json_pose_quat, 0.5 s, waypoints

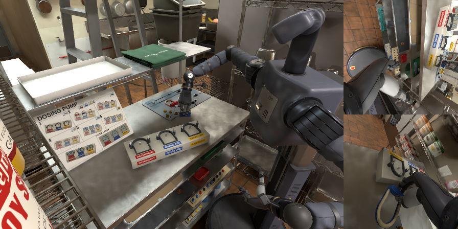R 400 -356 94, 19 3 -98, 11 99 5, 8, tips 15 35 124, 23 59 125, 5 58 125, -10 43 56, -22 42 50. L 193 175 102, -13 -99 -5, -51 3 86, 96, tips 15 12 123, 21 -106 124, 4 -106 125, -13 -107 122, -28 -104 102. Base. Camera 531 671 771, -4 -83 -56, -100 6 -1
{"right": {"position": [0.400, -0.356, 0.094], "rotation": [0.093, 0.059, 0.994, 0.020], "gripper": 0.008, "thumb": [0.015, 0.035, 0.124], "index": [0.023, 0.059, 0.125], "middle": [0.005, 0.058, 0.125], "ring": [-0.010, 0.043, 0.056], "little": [-0.022, 0.042, 0.050]}, "left": {"position": [0.193, 0.175, 0.102], "rotation": [0.675, 0.684, -0.239, 0.137], "gripper": 0.096, "thumb": [0.015, 0.012, 0.123], "index": [0.021, -0.106, 0.124], "middle": [0.004, -0.106, 0.125], "ring": [-0.013, -0.107, 0.122], "little": [-0.028, -0.104, 0.102]}, "base": [0.000, 0.000, 0.000]}

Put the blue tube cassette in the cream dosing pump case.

{"right": {"position": [0.476, -0.194, 0.140], "rotation": [0.070, -0.121, 0.989, 0.049], "gripper": 0.000, "thumb": [0.018, 0.062, 0.112], "index": [0.022, 0.046, 0.120], "middle": [0.005, 0.046, 0.119], "ring": [-0.010, 0.044, 0.056], "little": [-0.021, 0.041, 0.051]}, "left": {"position": [0.193, 0.176, 0.102]}}
